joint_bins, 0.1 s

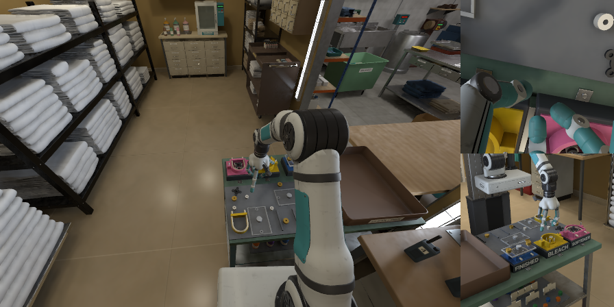R joints -3 36 98 0 45 -49, 618 33 944, 1 0 -100, 60 80 0, 27, tips 0 -21 147, 109 -35 132, 13 17 147, -12 17 147, -110 -36 131. Torso joints 723. Base. Camera 25 185 1673, 72 -2 -70, -2 -100 0

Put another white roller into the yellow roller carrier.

123 123 141 128 120 112 43 128 128 128 128 128 128 128 128 128 128 128 128 128 128 128 128 128 128 128
